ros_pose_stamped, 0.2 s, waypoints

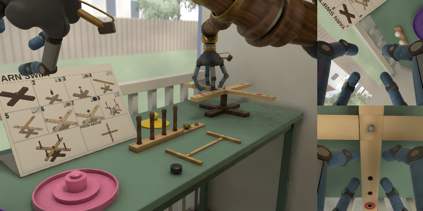R 636 -587 112, -6 1 -100, 77 64 -4, 70, tips 0 -45 179, 45 0 179, 0 45 178, -46 0 179. L 504 419 357, 81 0 -58, -57 -14 -81, 70, tips 0 45 179, 45 0 179, 0 -45 179, -45 0 179. Base. Camera -20 666 382, 60 -76 -25, -79 -62 0
right_pose: {position: {x: 0.6358, y: -0.5866, z: 0.1120}, orientation: {x: -0.425, y: -0.904, z: 0.008, w: 0.031}}
right_gripper: {position: 0.0704}
right_thumb: {thumb_x: 0.0000, thumb_y: -0.0450, thumb_z: 0.1786}
right_index: {index_x: 0.0451, index_y: 0.0004, index_z: 0.1787}
right_middle: {middle_x: 0.0004, middle_y: 0.0450, middle_z: 0.1783}
right_ring: {ring_x: -0.0456, ring_y: -0.0004, ring_z: 0.1787}
left_pose: {position: {x: 0.5037, y: 0.4195, z: 0.3568}, orientation: {x: -0.672, y: 0.582, z: -0.346, w: 0.300}}
left_gripper: {position: 0.0695}
left_thumb: {thumb_x: 0.0000, thumb_y: 0.0446, thumb_z: 0.1789}
left_index: {index_x: 0.0447, index_y: 0.0000, index_z: 0.1791}
left_middle: {middle_x: 0.0000, middle_y: -0.0445, middle_z: 0.1788}
left_ring: {ring_x: -0.0446, ring_y: 0.0000, ring_z: 0.1789}
base: {forward: 0.0000, left: 0.0000, turn_left: 0.000}

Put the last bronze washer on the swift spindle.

right_pose: {position: {x: 0.6357, y: -0.5863, z: 0.1178}, orientation: {x: -0.426, y: -0.904, z: 0.009, w: 0.034}}
right_gripper: {position: 0.0689}
right_thumb: {thumb_x: 0.0000, thumb_y: -0.0426, thumb_z: 0.1786}
right_index: {index_x: 0.0426, index_y: 0.0003, index_z: 0.1788}
right_middle: {middle_x: 0.0003, middle_y: 0.0432, middle_z: 0.1783}
right_ring: {ring_x: -0.0429, ring_y: -0.0001, ring_z: 0.1789}
left_pose: {position: {x: 0.5038, y: 0.4197, z: 0.3567}, orientation: {x: -0.672, y: 0.582, z: -0.346, w: 0.300}}
left_gripper: {position: 0.0698}
left_thumb: {thumb_x: 0.0000, thumb_y: 0.0451, thumb_z: 0.1795}
left_index: {index_x: 0.0445, index_y: 0.0000, index_z: 0.1792}
left_middle: {middle_x: 0.0000, middle_y: -0.0449, middle_z: 0.1793}
left_ring: {ring_x: -0.0449, ring_y: 0.0000, ring_z: 0.1793}
base: {forward: 0.0001, left: -0.0004, turn_left: -0.001}
